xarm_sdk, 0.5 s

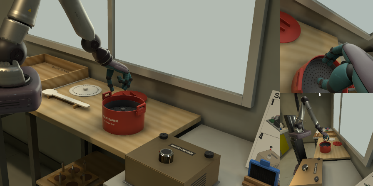R 473 126 156, 2 0 -100, 99 15 2, 38, tips 15 20 124, 24 73 126, 7 73 125, -10 40 65, -22 39 59. Base. Camera 88 -1333 735, 29 88 -37, 95 -30 2
arm.set_servo_cartesian([472.5, 125.7, 156.0, 178.7, 0.2, 98.4])
arm.set_gripper_position(333)
arm.move_thumb(15.2, 20.4, 124.2)
arm.move_index(24.0, 72.8, 125.6)
arm.move_middle(6.6, 73.2, 125.3)
arm.move_ring(-10.0, 39.9, 64.8)
arm.move_little(-21.5, 39.2, 59.5)
base.move(0.0, 0.0, 0.0)

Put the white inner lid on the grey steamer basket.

arm.set_servo_cartesian([447.4, 264.0, 154.3, 179.4, 0.4, 114.4])
arm.move_thumb(15.1, 20.5, 124.2)
arm.move_index(23.9, 73.6, 125.1)
arm.move_middle(6.6, 73.4, 125.3)
arm.move_ring(-10.0, 39.9, 65.8)
arm.move_little(-21.0, 39.3, 59.1)
base.move(-0.2, 0.2, 0.0)
